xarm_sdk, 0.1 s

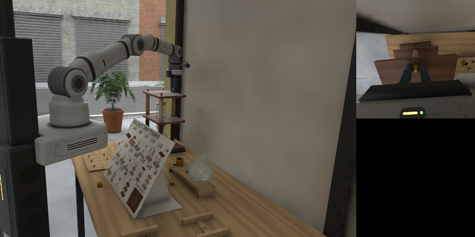R 801 56 1074, 0 -1 -100, -43 -90 1, 21. Base. Camera -592 -984 1293, 79 57 -22, 59 -81 3
arm.set_servo_cartesian([801.2, 55.7, 1074.5, 179.7, -0.1, -25.3])
arm.set_gripper_position(162)
base.move(0.0, 0.0, 0.0)

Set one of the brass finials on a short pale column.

arm.set_servo_cartesian([801.2, 55.8, 1074.1, 179.7, -0.1, -25.3])
arm.set_gripper_position(278)
base.move(0.2, 0.0, 0.0)
